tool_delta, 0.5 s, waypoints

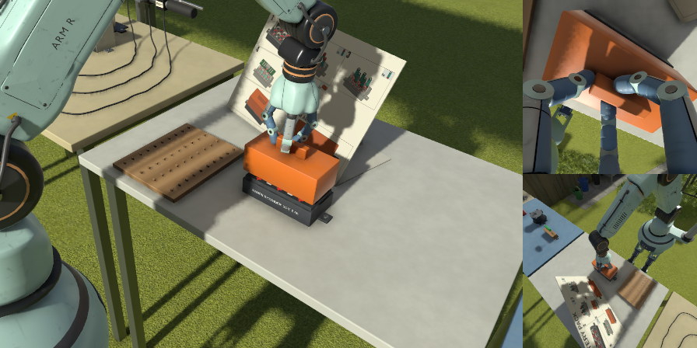R 84 527 805, -4 100 3, 80 5 -60, 21, tips 0 -27 147, 14 6 141, -13 6 141. Base. Camera 662, 4 60 80, 100 -6 0

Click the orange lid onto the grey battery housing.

R500501518500500500485t500508497i486494491m514495492 B500500500
